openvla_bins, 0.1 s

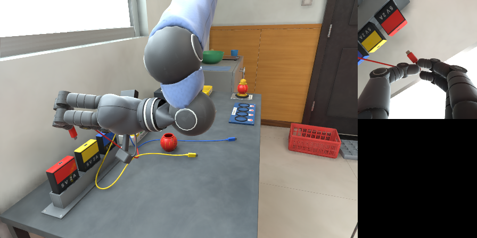R -225 0 462, -94 4 35, -34 -28 -90, 0, tips 0 -6 158, 15 9 160, -15 16 159. Base. Camera 397, -3 -91 -40

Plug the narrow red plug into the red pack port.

118 132 135 129 128 130 0 128 128 128 128 128 128 128 128 128 128 128 128
